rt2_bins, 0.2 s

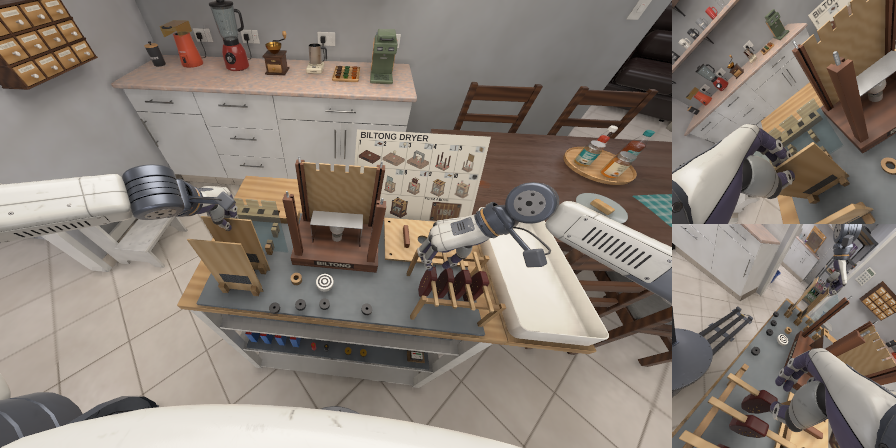R 458 -195 184, 0 0 -100, 0 100 0, 22, tips 15 28 124, 24 65 125, 6 65 125, -10 40 66, -22 39 60. L 495 312 222, 0 0 -100, -100 0 0, 0, tips 15 -39 124, 24 -53 125, 6 -53 126, -10 -38 61, -21 -40 52. Base. Head 6 50. Camera 127 8 689, 64 7 -76, 11 -99 0

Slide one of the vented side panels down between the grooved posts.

0 128 128 128 128 128 128 198 128 128 128 128 128 128 128 128 128 128 128 128 128 128 128 128 128 128 128 128 128 255 128 128 128 128 128 128 128 128 128 128 129 129 128 128 128 128 128 128 128 128
